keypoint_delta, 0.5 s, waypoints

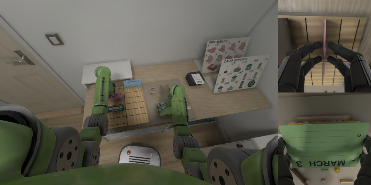R 229 813 341, 0 100 -2, -99 -1 -15, 126, tips 18 -81 141, 18 81 141, -18 81 141, -18 -81 141. L -215 753 435, 1 100 -1, -16 1 99, 11, tips 18 14 147, 18 -14 147, -18 -13 147, -18 14 146. Base. Camera 860, 0 86 52, 100 0 0

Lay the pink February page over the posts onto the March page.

R500516500500500500500500500t500509504i500484506m500482507r500519507 L501509498499500491496500514t500492500i500509500m500509500r500493500 B500500500
